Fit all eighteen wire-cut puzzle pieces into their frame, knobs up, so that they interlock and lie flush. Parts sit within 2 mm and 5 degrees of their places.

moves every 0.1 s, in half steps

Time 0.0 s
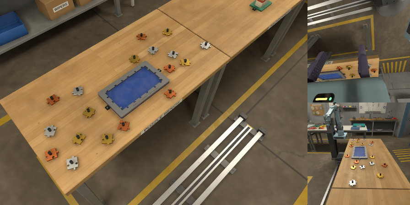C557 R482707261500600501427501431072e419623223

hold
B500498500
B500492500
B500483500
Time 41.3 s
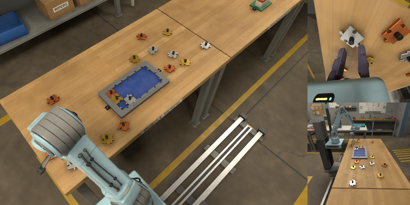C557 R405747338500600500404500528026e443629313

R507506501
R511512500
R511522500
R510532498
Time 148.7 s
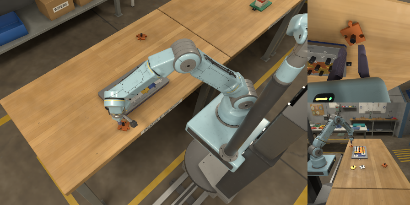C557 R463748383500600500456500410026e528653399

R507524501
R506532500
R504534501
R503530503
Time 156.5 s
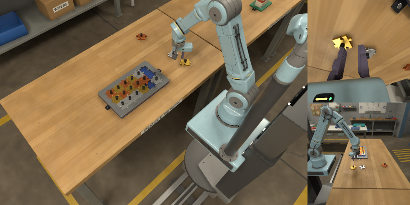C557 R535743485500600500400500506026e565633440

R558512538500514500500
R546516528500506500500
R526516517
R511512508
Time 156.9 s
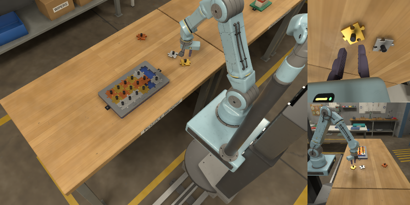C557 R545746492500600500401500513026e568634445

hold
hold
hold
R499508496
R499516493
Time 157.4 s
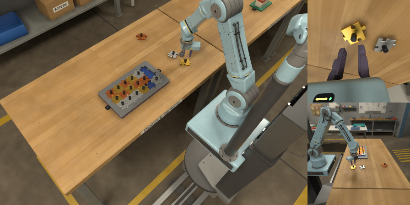C557 R545748492500600500401500513026e568634446

R499524493
R501530496
R503534497
R504532499
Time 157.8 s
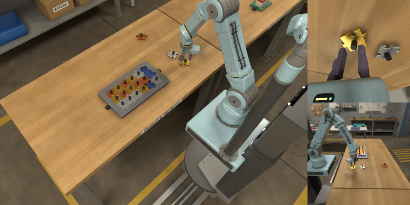C557 R545754491500600500401500513026e565637449

R504524499
R506514497500500500474
R504506499
hold
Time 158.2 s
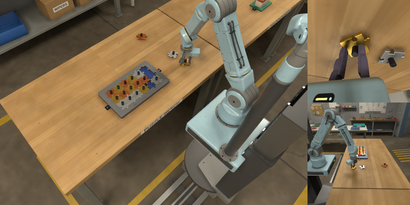C557 R546757491500600500401500513019e564638451

hold
hold
hold
R500498500
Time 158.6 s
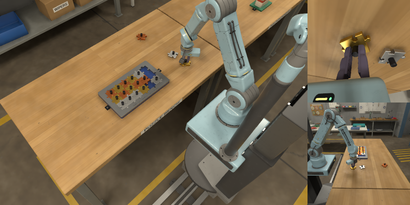C557 R546757491500600500401500513013e564638451

R499484501
R497466500500498500500
R487448496500482500500
R474440492500464500500
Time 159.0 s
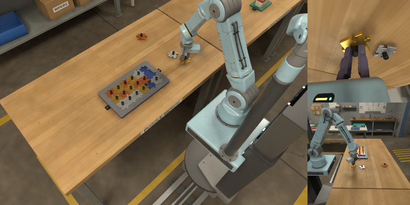C557 R545749490500600500400500504013e567635447

R463450489500452500500
R457468486500444500500
R455480486500442500500
R453488485499442501500
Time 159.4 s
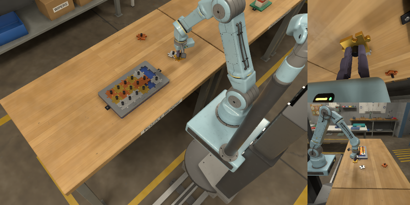C557 R535743487500600500407500462013e569633443

R449494484499442501500
R449496484500442500500
R449496484500442500500
R450498482500442500500
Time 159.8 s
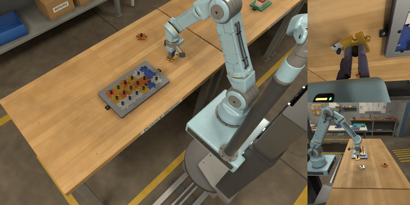C557 R524742483500600500433500426013e566634444

R449500484500442500500
R450500482500442500500
R452498484499442501500
R452498484499442501500
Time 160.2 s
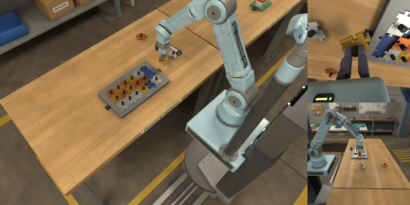C557 R513742479500600500473500404013e563636446

R450500485500444500500
R449500484501444501500
R447500482501442501500
R452502484500442500500
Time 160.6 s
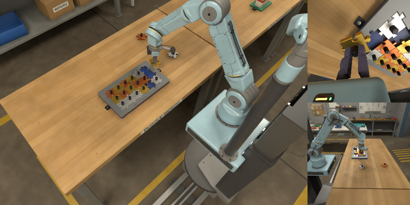C557 R502742476500600501517500401013e559640448

R452506484499442501500
R452510484499448501500
R456522485500460500500
R465532488500476500500
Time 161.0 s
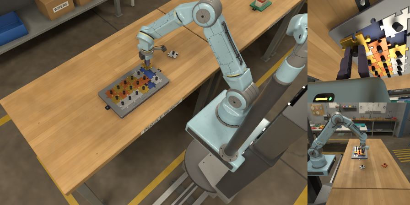C557 R492746472500600500550500413013e553645452

R482530493500490500500
R494520497
R500510500
hold
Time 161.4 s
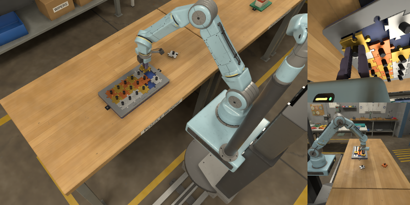C557 R490751472500600500552500414013e550648453

hold
hold
R500500500
R497504500
R497508500
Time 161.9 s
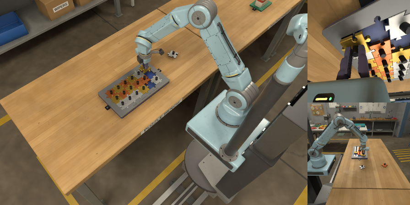C557 R490751472500600500552500414013e549649453

R500508500
R501506499
R500508500
R500508500500498500500
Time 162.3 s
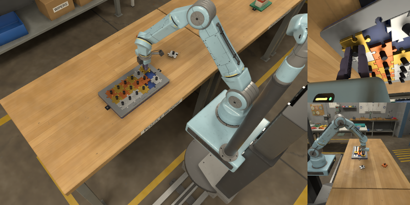C557 R490753472500600500552500414013e548649454

R500508500
R500508500
R500510500
R500506500
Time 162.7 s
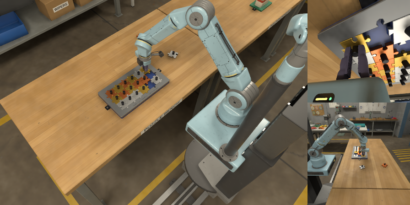C557 R490755472500600500552500415013e548651454

hold
hold
R500504500500500500513
hold
hold
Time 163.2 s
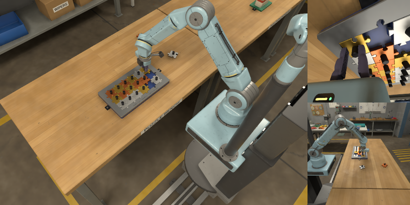C557 R490756472500600500552500415026e547651454

hold
R500492500
R501478499
R501460507499504501500
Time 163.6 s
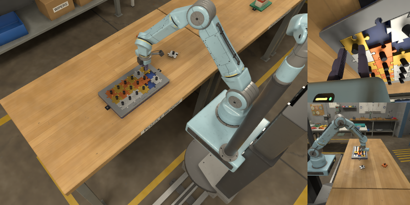C557 R490752471500600500552500415026e548649454

R497446525499512501500
R493450550499520504500
R491468564499526504500
R491486575497530506500
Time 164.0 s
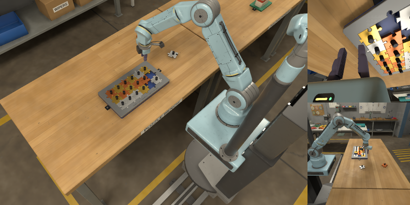C557 R489743483497600499537500407026e552648455

R489496576497530506500
R489500576497530506500
R488502578500532506500
R490500579500532506500
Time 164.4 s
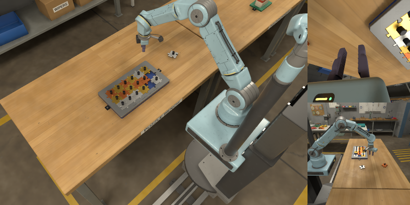C557 R486743500492600499515500401026e551654462

R489500576500530506500
R491502578500530506500
R488502578501532507500
R489500576501532507500
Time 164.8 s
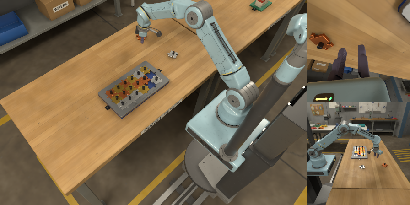C557 R483743517488599501491500400026e549662469

R491500578501530507500
R491502578501530507500
R489504576501530504500
R489508571501522504500
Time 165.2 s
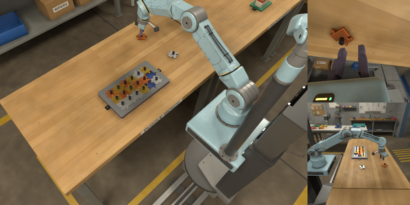C557 R481743534484599505469500405026e546673476

R491512564501512504500
R495514548501506501500
R496516527
R497512511
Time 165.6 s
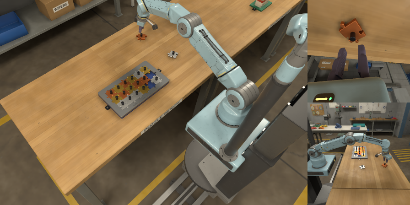C557 R480746542483598506466500406026e543685481

hold
R501502501
hold
hold
R500506500
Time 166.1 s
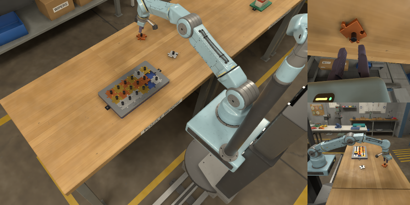C557 R480747543483598506466500406026e543686481

R501514499
R501524499
R501530499
R501532501
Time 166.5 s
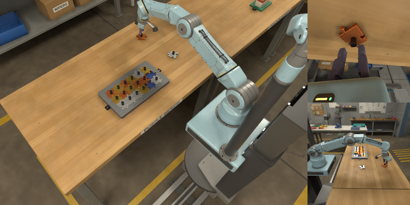C557 R480751543483598506466500406026e543687481

R501528504
R501520504
R501514504500500500474
R503506503
